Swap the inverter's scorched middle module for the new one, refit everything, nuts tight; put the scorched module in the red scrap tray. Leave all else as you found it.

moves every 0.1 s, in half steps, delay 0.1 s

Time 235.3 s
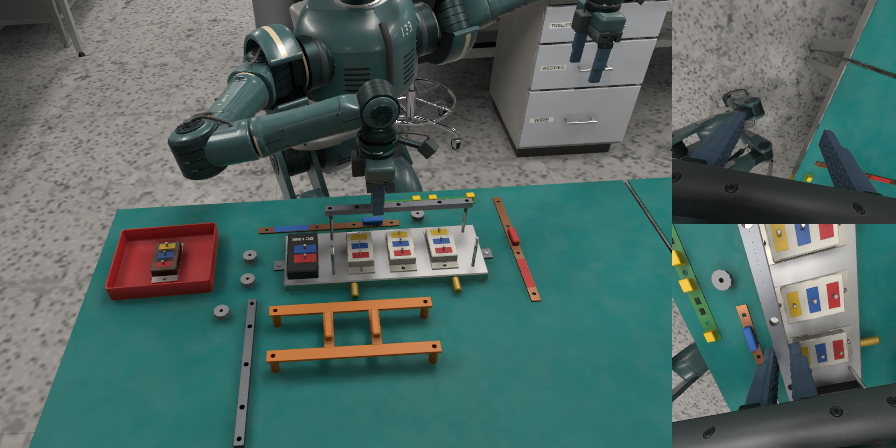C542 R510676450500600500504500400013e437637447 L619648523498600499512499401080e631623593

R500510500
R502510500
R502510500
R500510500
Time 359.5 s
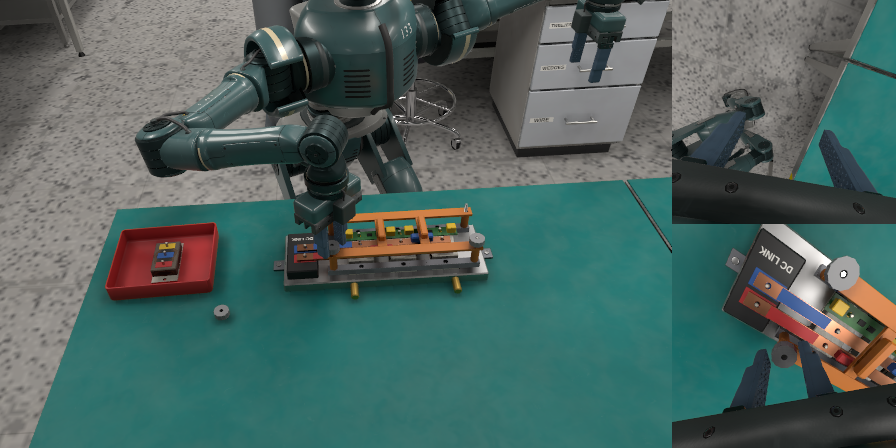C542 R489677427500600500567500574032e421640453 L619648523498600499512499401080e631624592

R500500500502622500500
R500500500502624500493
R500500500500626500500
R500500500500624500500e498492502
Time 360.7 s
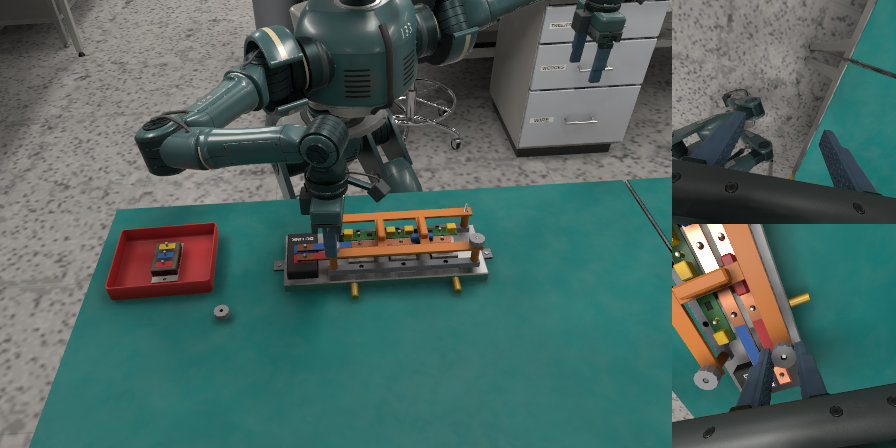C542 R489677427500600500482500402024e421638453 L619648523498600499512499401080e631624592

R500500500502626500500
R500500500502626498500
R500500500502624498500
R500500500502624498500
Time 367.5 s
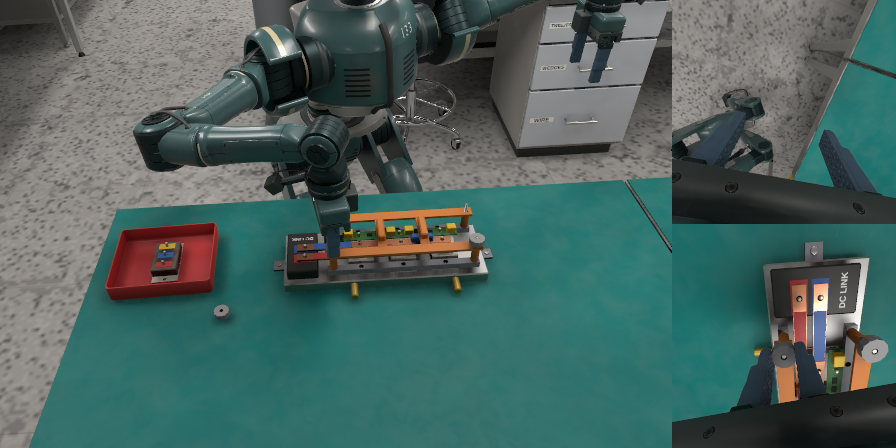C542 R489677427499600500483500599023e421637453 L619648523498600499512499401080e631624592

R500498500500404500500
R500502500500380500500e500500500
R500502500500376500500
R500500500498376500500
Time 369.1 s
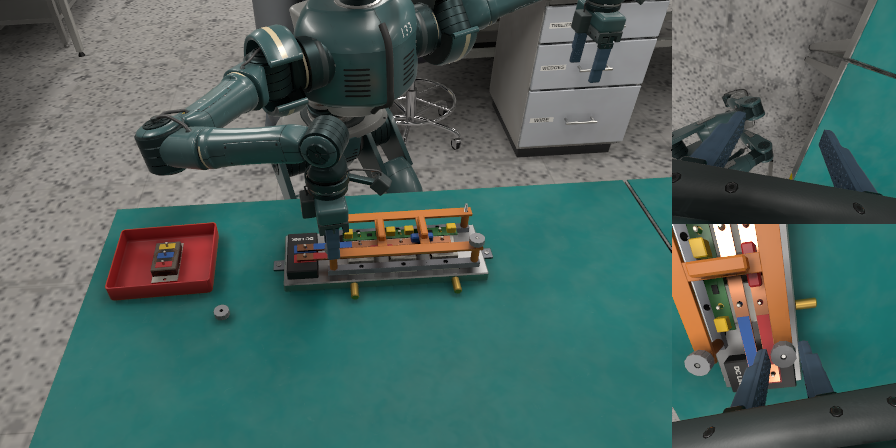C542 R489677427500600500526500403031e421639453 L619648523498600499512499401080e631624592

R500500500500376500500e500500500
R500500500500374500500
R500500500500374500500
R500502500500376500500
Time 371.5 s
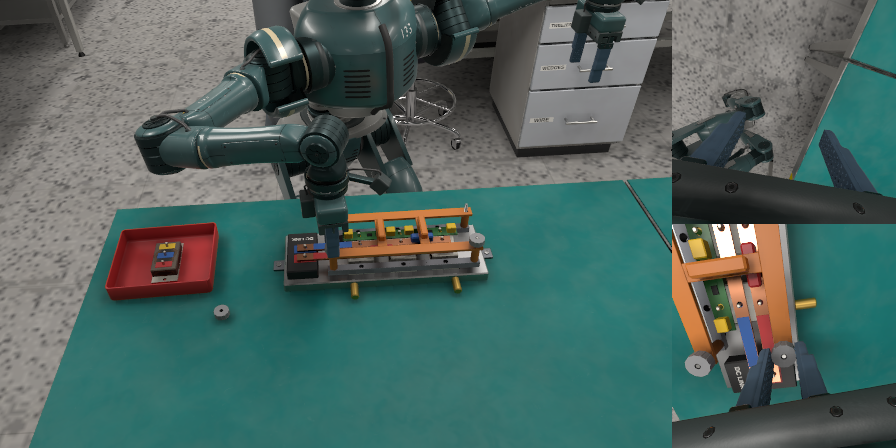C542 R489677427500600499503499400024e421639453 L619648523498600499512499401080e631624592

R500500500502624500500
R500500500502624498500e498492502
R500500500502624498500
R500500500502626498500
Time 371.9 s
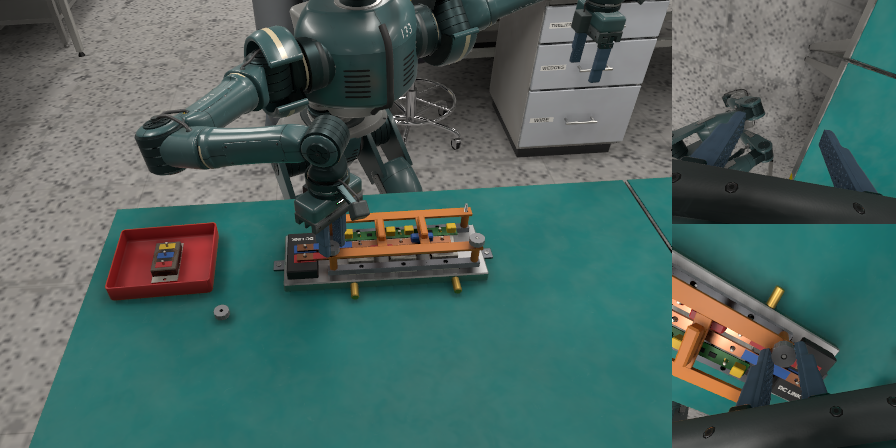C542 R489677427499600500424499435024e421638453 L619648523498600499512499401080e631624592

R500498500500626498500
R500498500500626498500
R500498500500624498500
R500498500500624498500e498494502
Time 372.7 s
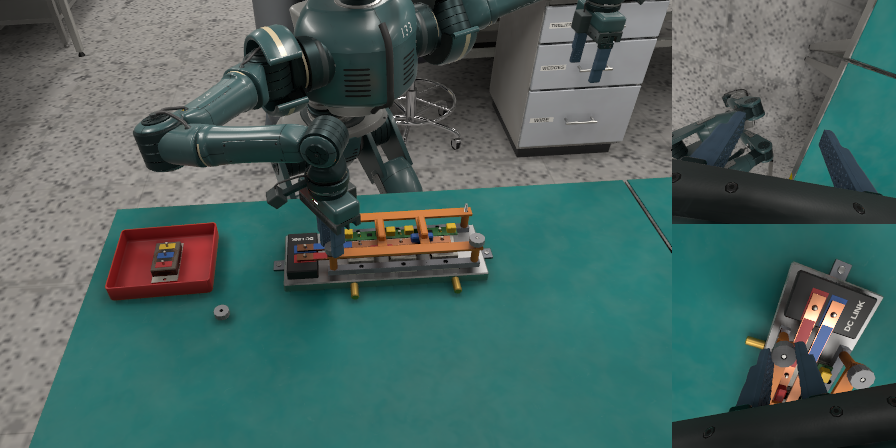C542 R489677427500600500453500588024e421637453 L619648523498600499512499401080e631624592

R500498500500522500510
R500498500500458500507
R500498500500410500500e498496502
R500502500500386500500
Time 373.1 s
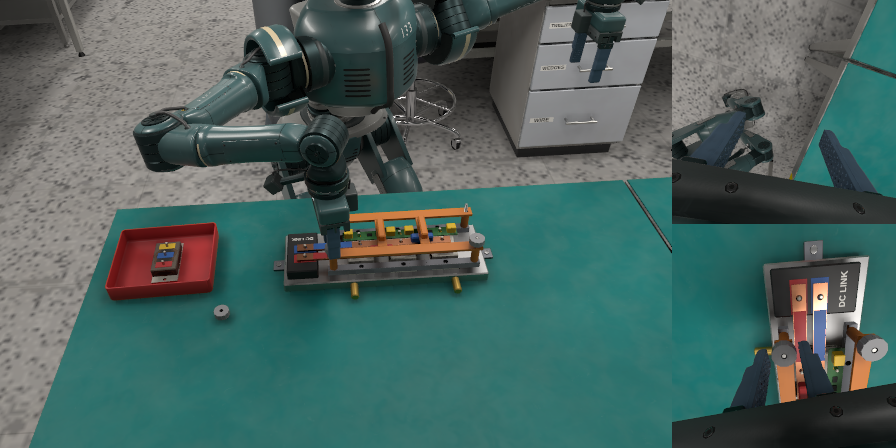C542 R489677427500600500473500596031e421637453 L619648523498600499512499401080e631624592

R500500500500384500500
R500500500500384500500
R500500500498384500500
R500502500498382500500
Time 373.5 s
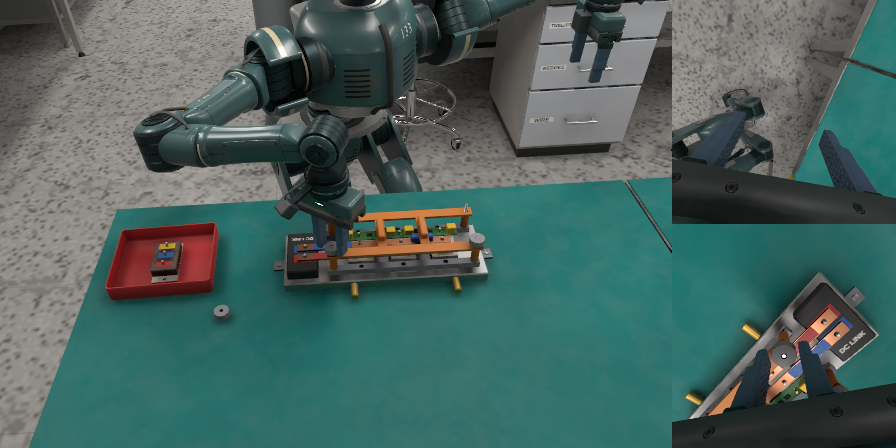C542 R489677427500600500411500546031e421637453 L619648523498600499512499401080e631624592

R500500500500382500500e500498500
R500500500500384500500
R500500500498384500500
R500500500498382500500
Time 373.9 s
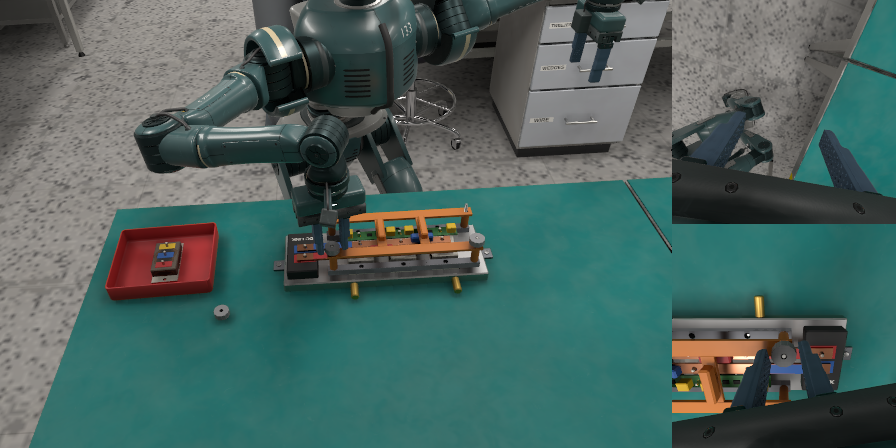C542 R489677427500600500407500464031e421638453 L619648523498600499512499401080e631624592

R500500500500382500500
R500500500500384500500e500500500
R500500500500384500500
R500500500498382500500
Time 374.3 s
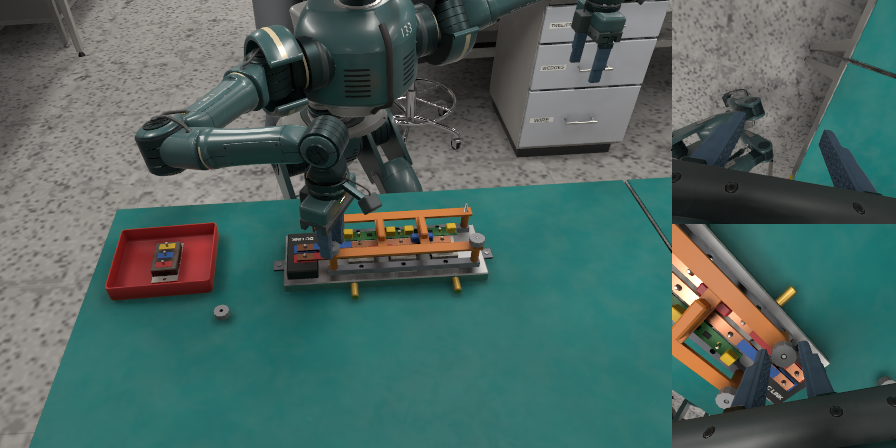C542 R489677427500600500465500406031e421639453 L619648523498600499512499401080e631624592

R500500500500382500500
R500500500500384500500e500500500
R500500500500384500500
R500500500498384500500
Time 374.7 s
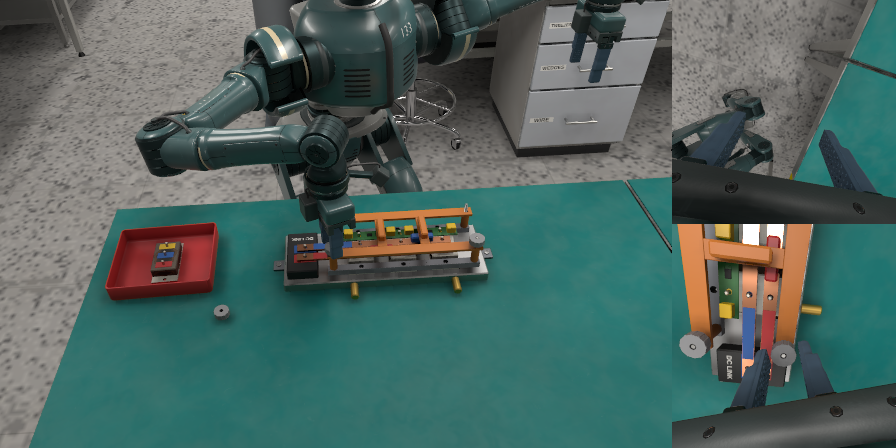C542 R489677427500600500547500412031e421639453 L619648523498600499512499401080e631624592

R500500500500382500500
R500500500500382500500e500500500
R500500500500390500500
R500500500498430500500
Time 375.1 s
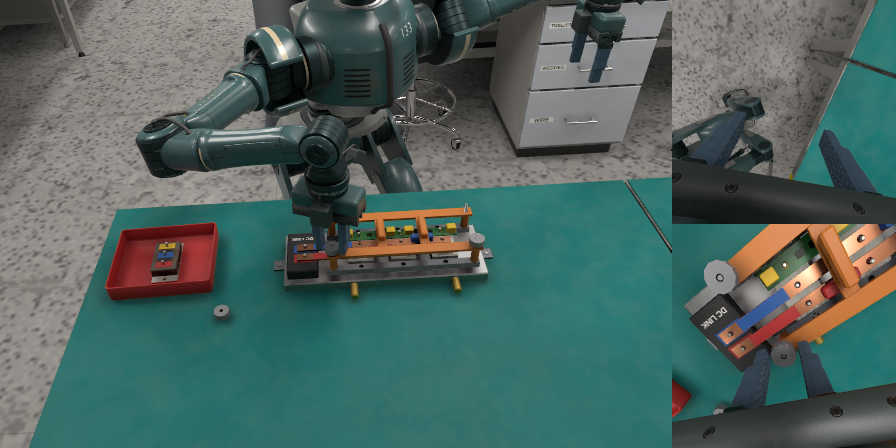C542 R489677427500600500597500476031e421640453 L619648523498600499512499401080e631624592

R500500500500474500500
R500500500500496500500
hold
R500500500500508500487
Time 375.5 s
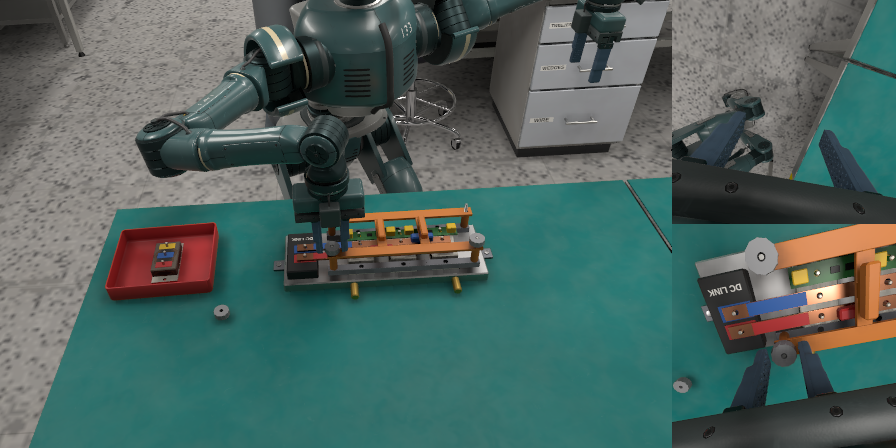C542 R489677427500600500600500507031e421640453 L619648523498600499512499401080e631624592

R500500500500546500500
R500500500500586500500
R500500500500608500500e498494502
R500500500500610500500
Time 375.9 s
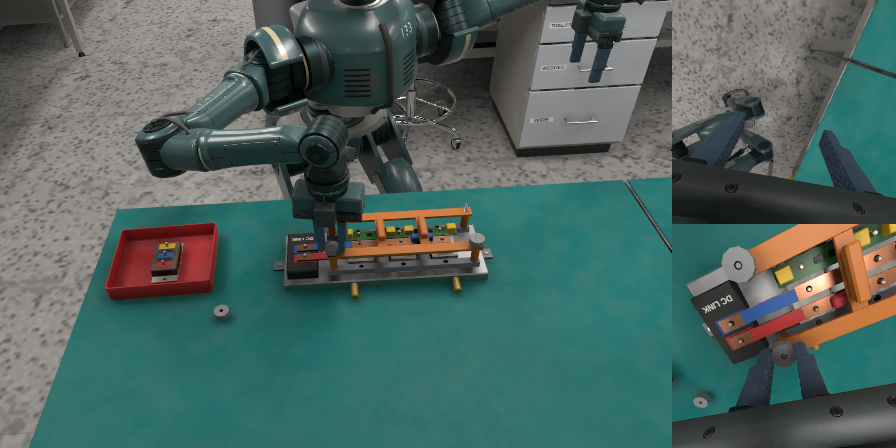C542 R489677427500600500597500476025e421640453 L619648523498600499512499401080e631624592

R500500500502612500500
R500500500502612500490
R500500500502612500500
R500500500502612500500
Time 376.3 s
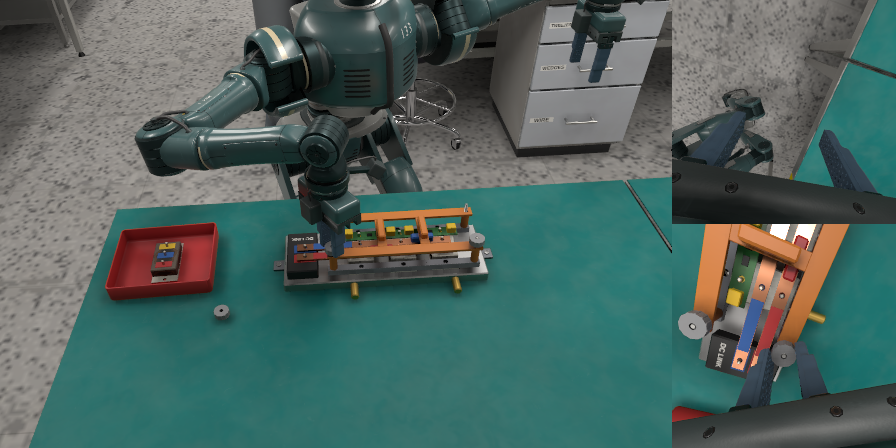C542 R489677427500600500551500414025e421639453 L619648523498600499512499401080e631624592

R500500500502614500500e498492502
R500500500502614500500
R500500500502614498500
R500500500502614498500
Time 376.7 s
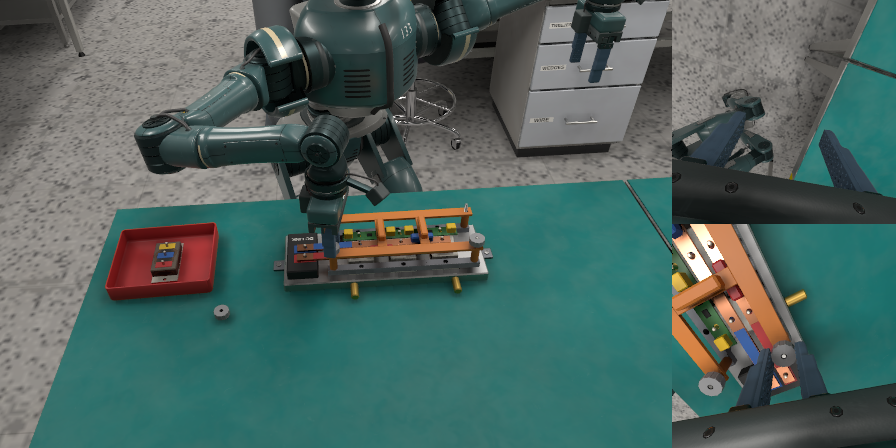C542 R489677427499600500473499404024e421638453 L619648523498600499512499401080e631624592

R500500500502614498500
R500498500502614498500
R500498500502612498500
R500498500500614498500e498492502
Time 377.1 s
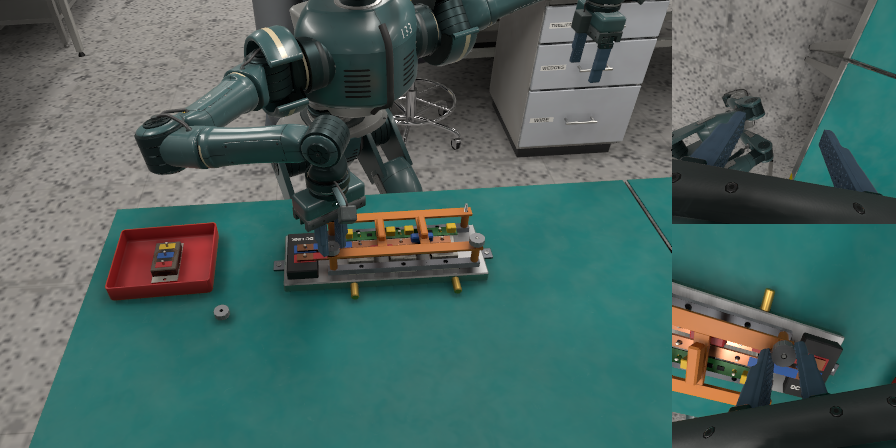C542 R489677427499600500412499453024e421638453 L619648523498600499512499401080e631624592

R500498500500616498500
R500498500500608498500
R500498500500570498500
hold
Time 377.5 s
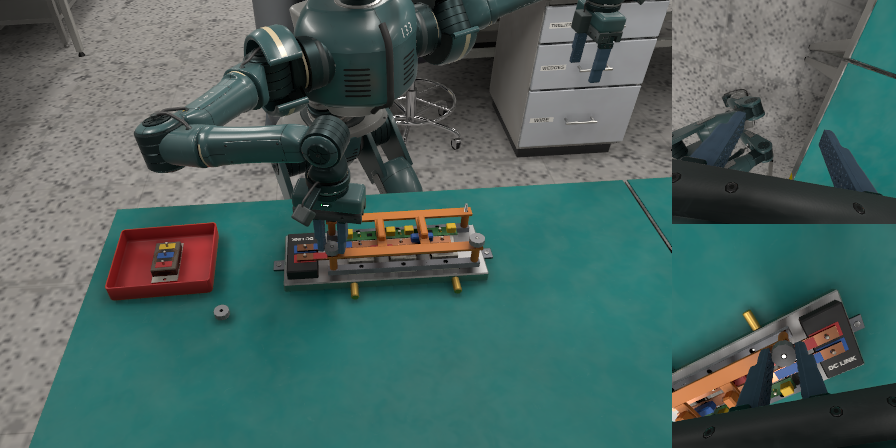C542 R489677427499600500404499529024e421637453 L619648523498600499512499401080e631624592

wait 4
R500496500
hold
hold
R500496500498502498513
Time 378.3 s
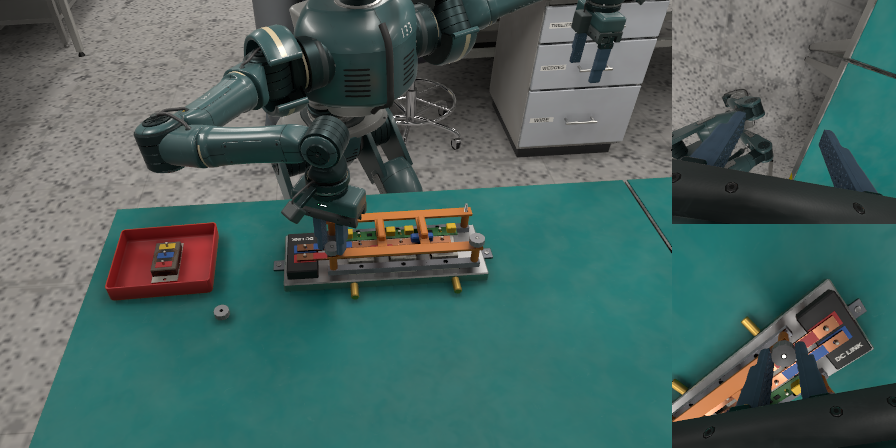C542 R489677427500600500408499540024e421637453 L619648523498600499512499401080e631624592

hold
hold
hold
hold
hold
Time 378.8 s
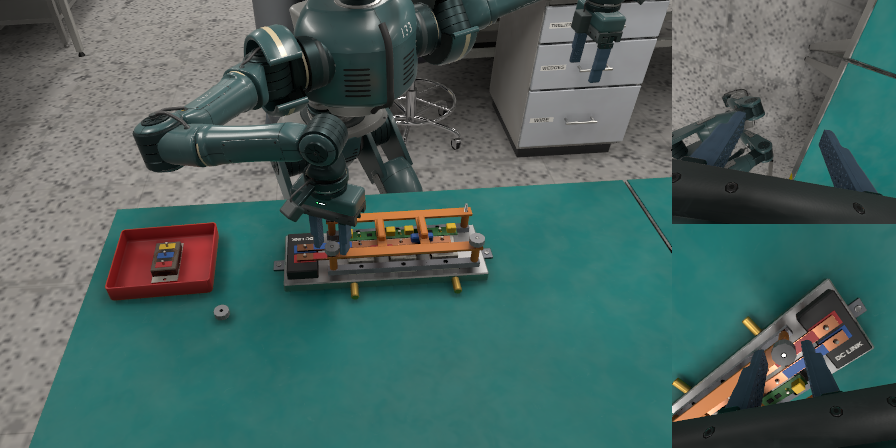C542 R489677427501600500409501541037e421637453 L619648523498600499512499401080e631624592

hold
hold
R500502500
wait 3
R500484500
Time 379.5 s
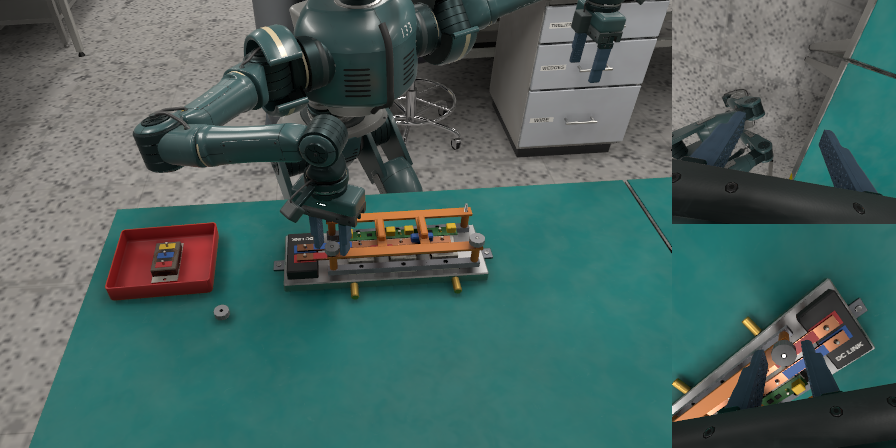C542 R489677427501600500409501541037e421637453 L619648523498600499512499401080e631624592

R494466497500498502500
R477460490500486500500
R454468483500472500500
R426488470500450500500
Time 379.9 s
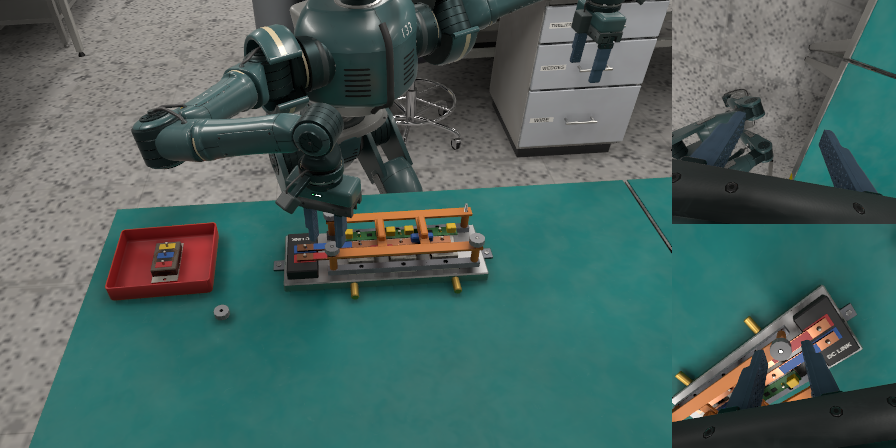C542 R486671426500600500406500535037e420636454 L619648523498600499512499401080e631624592

R407510462500430500500
R397526460500414500500
R399532460498406500500
R401538461498404502500
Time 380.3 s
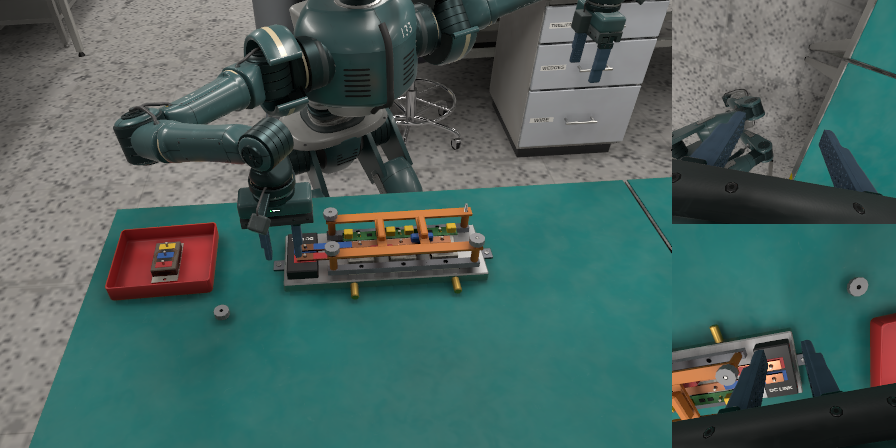C542 R467673418501600500401501484037e410638460 L619648523498600499512499401080e631624592

R403542461498408502500
R408550464500416500500
R418556469500426500500
R444554479498452500500
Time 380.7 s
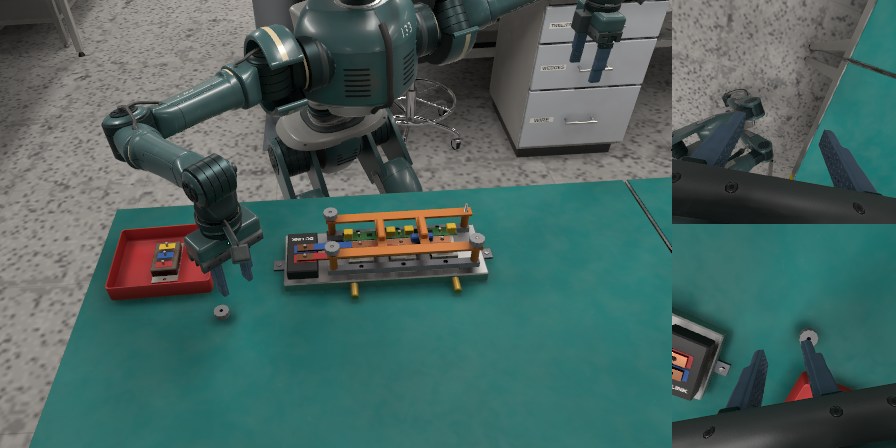C542 R447683410500600501430501429037e402641467 L619648523498600499512499401080e631624592

R472542488498476502500
R491524495
hold
R500500500500500500500
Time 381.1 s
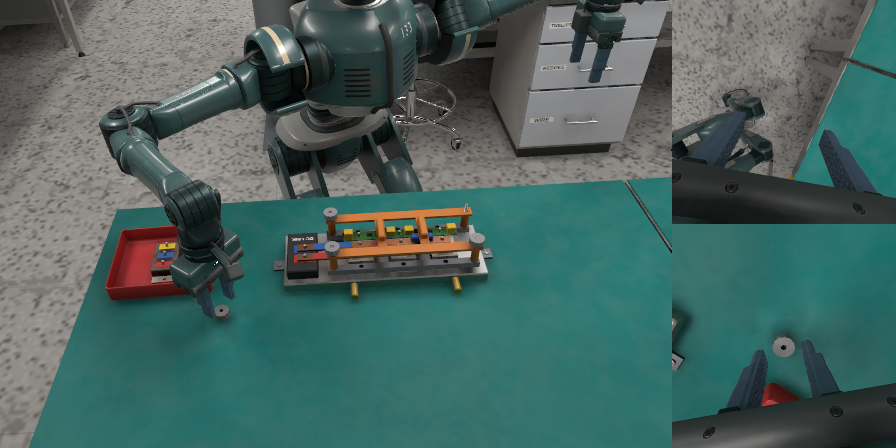C542 R441690408500600500443500418037e399643470 L619648523498600499512499401080e631624593

hold
R502500500
R502506500
R500512500
R498520502
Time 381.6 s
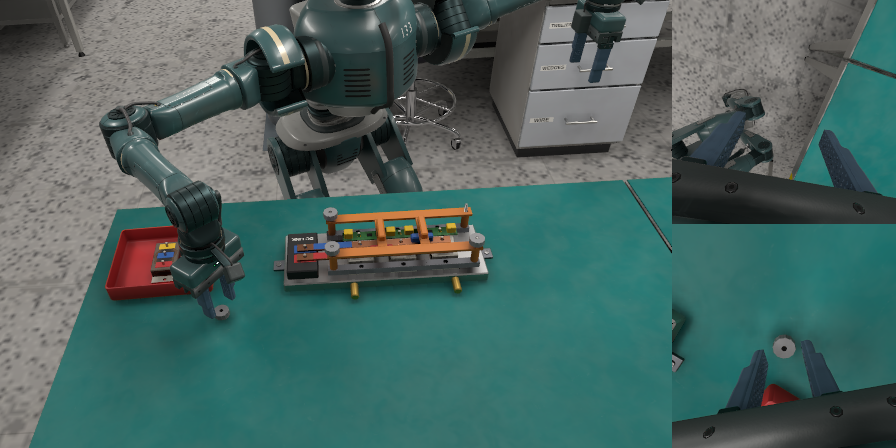C542 R441691408500600500443500418037e399643470 L619648523498600499512499401080e631624592

R500524502
R500522500
R500516500
R500508500
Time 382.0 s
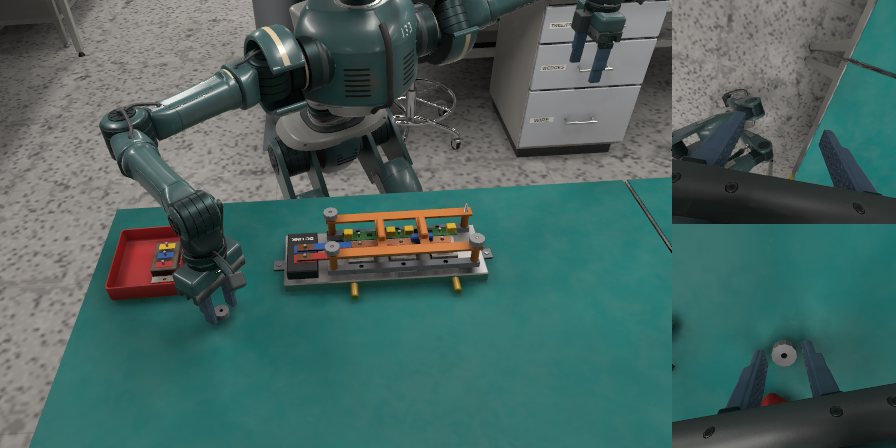C542 R441695408500600500443500418037e399644470 L619648523498600499512499401080e631624592

hold
hold
R500500500500500500481
hold
hold
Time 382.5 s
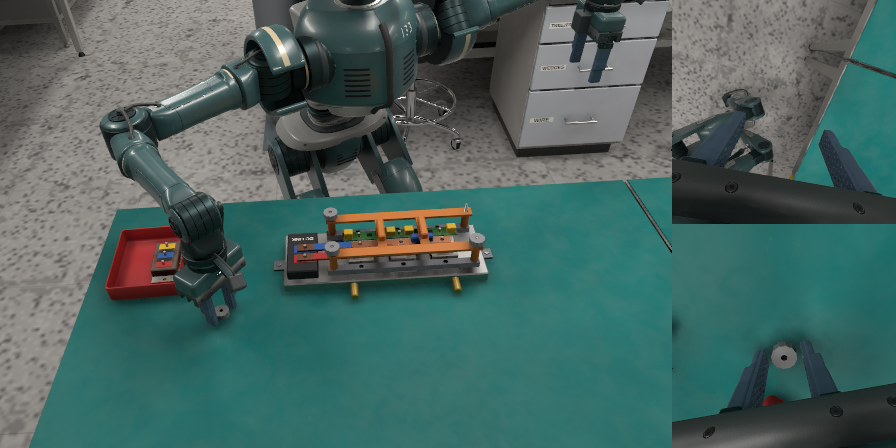C542 R441696408500600500443500418031e399644470 L619648523498600499512499401080e631624592

hold
hold
hold
hold
R500500500500500500490
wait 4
R500482500
R500460500
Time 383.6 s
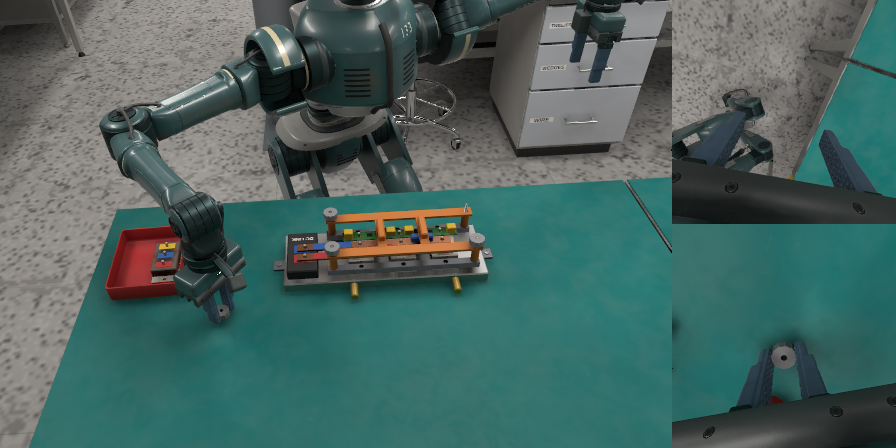C542 R441696408500600500443500418024e399644470 L619648523498600499512499401080e631624592

R506434501500496500500
R515422506500490500500
R540424516500472500500e514480486 Le500502500
R568436529500452500500
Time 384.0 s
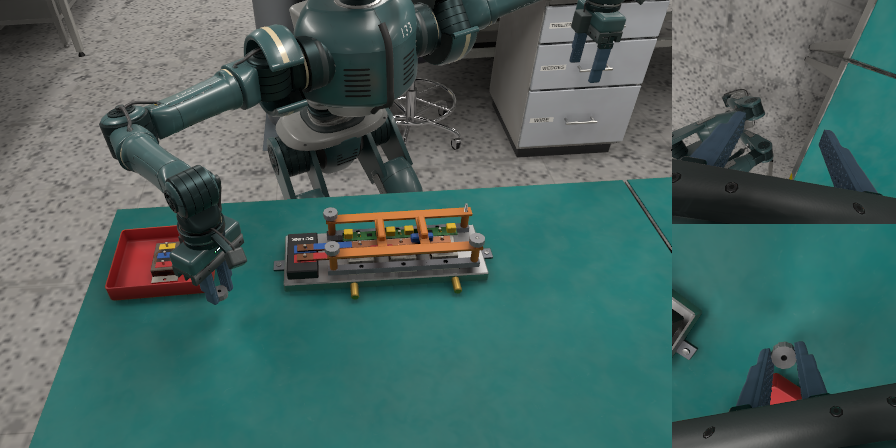C542 R443682409500600500447500415024e400642469 L619648523498600499512499401080e631624592

R588452536500438500500
R599466539500428500500
R603476542500422500500
R605480542500416500500
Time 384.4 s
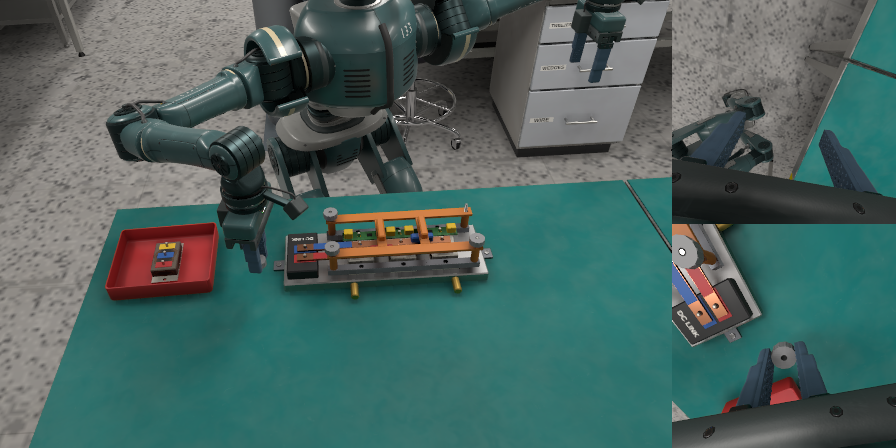C542 R462673417500600500492500400024e406639464 L619648523498600499512499401080e631624592

R603482542502414500500
R603482542502410500500
R605482542500406500500e564484463
R605484542500404498500e568484466
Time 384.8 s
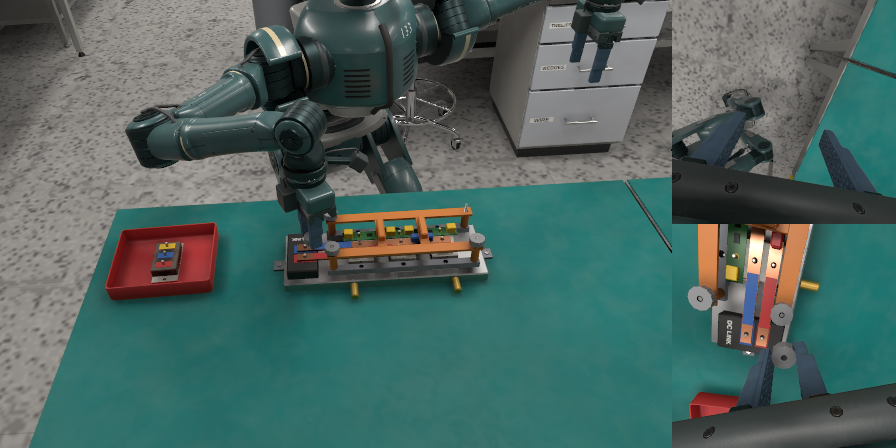C542 R484669425499600500553501415024e417637455 L619648523498600499512499401080e631624592

R603482542500404498500e576474469
R603482542500404500500e581468474
R603482540500404500500e586464479
R605482542500406500500e587462485
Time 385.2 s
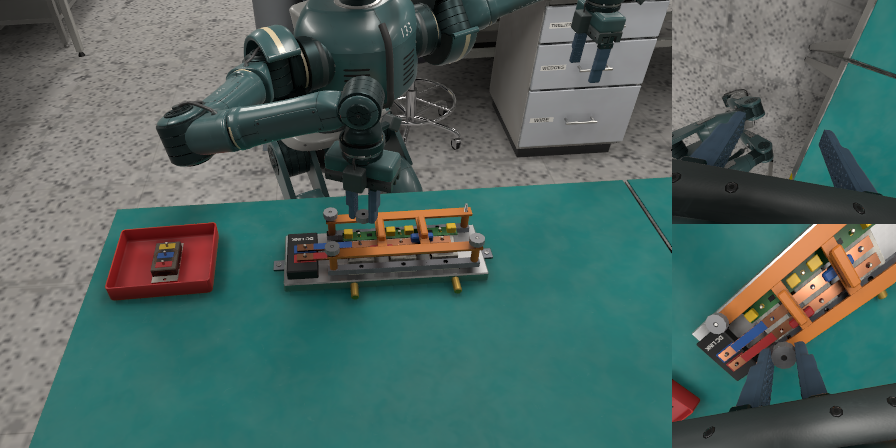C542 R506665434499600500595501470024e433631449 L619648523498600499512499401080e631624592

R603482540500410498500e591468490
R603482542500414498500
R605484542500418498500e595474502
R603488542500424500500e596470510
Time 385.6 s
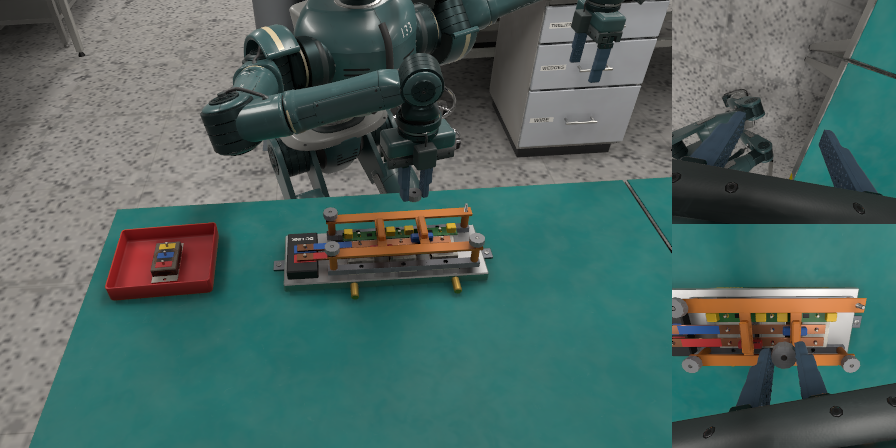C542 R528661443500600501594500533024e453625446 L619648523498600499512499401080e631624592

R599498539498432500500e593482514
R592516536498442498500e585502513
R565538524500462498500
R536554514500480500500
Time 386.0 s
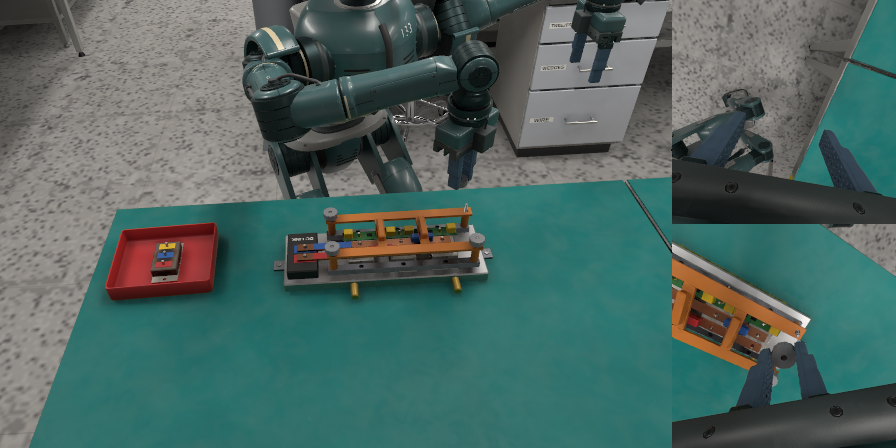C542 R548663451500600500569500572024e473621449 L619648523498600499512499401080e631624592

R512550504500492500500
R504536503
R500516500
hold
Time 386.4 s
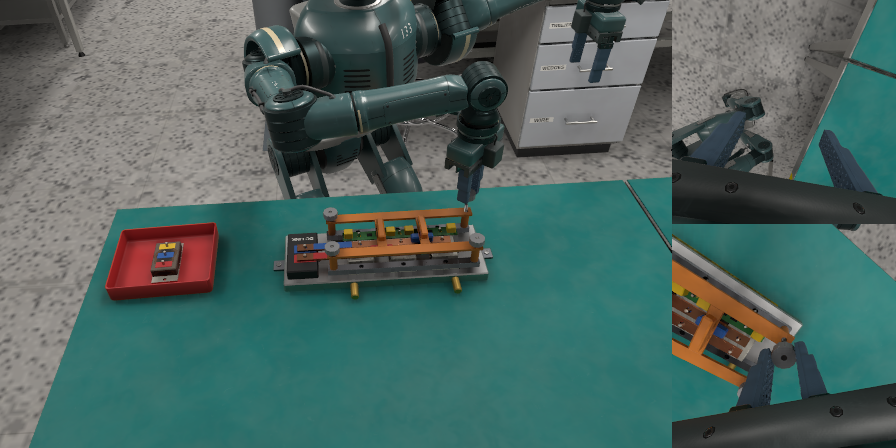C542 R551672452500600500565500576024e477626448 L619648523498600499512499401080e631624592

hold
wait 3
R500502500
R500504500
R500506500
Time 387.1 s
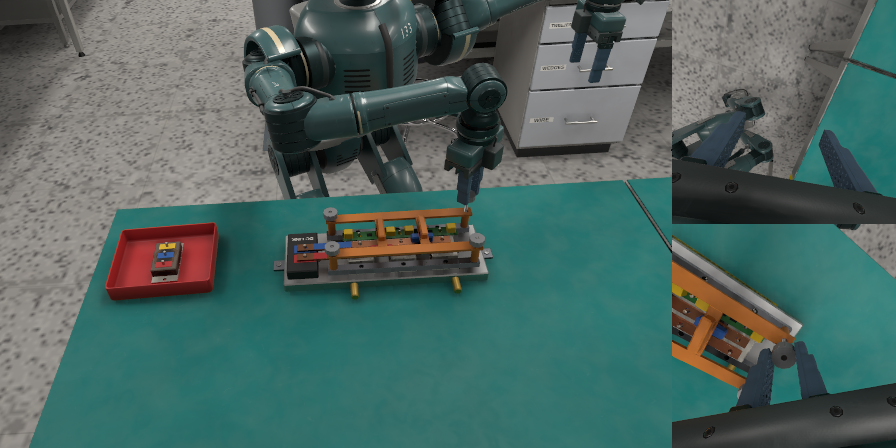C542 R551672452500600500565500576024e477627448 L619648523498600499512499401080e631624592

R500506500500498500500
R500508500500488500500
R500508500500478500500
R500508500500468498500
